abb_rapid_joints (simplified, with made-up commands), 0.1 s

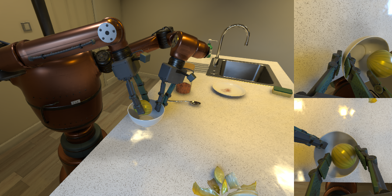R joints 120 5 -63 53 -86 84 -162, 511 333 173, 19 29 -94, 85 -53 1, 69. L joints 60 108 -48 98 -53 84 -159, 482 420 117, 7 -34 -94, 19 -92 34, 10. Torso joints 292. Camera 976 184 496, -80 29 -52, 33 94 0
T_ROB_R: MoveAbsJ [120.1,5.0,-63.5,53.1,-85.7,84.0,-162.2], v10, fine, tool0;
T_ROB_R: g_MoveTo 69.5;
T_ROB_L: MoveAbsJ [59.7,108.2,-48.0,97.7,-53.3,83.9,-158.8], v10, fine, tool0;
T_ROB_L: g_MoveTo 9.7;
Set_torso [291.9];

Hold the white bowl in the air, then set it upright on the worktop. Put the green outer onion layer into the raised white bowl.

T_ROB_R: MoveAbsJ [117.3,4.2,-65.1,57.5,-86.2,83.3,-160.3], v300, fine, tool0;
T_ROB_R: g_MoveTo 67.4;
T_ROB_L: MoveAbsJ [59.9,107.3,-47.2,99.6,-52.6,83.8,-158.9], v150, fine, tool0;
T_ROB_L: g_MoveTo 0.0;
